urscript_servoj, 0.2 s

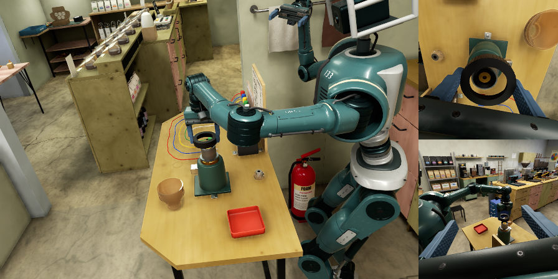R joints 49 44 24 118 -53 90 -16, 306 -244 520, 19 98 -7, 96 -18 21, 110. L joints 99 39 -92 87 -83 94 153, 515 200 222, 0 0 -100, 97 25 0, 82. Torso joints 410. Base. Camera 87 1086 798, 36 -78 -51, -93 -35 -12
servoj([0.8627, 0.7596, 0.4247, 2.0511, -0.9229, 1.5727, -0.2788]) # right
rq_move(0) # right
servoj([1.7342, 0.6856, -1.6076, 1.5228, -1.4501, 1.6400, 2.6630]) # left
rq_move(65) # left
set_torso([0.410])
set_base([0.000, 0.000, 0.0000])

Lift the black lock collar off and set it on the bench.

servoj([0.8635, 0.7599, 0.4237, 2.0511, -0.9233, 1.5723, -0.2786]) # right
servoj([1.7187, 0.8027, -1.6017, 1.5498, -1.4652, 1.6511, 2.3556]) # left
rq_move(88) # left
set_base([0.000, 0.000, 0.0001])
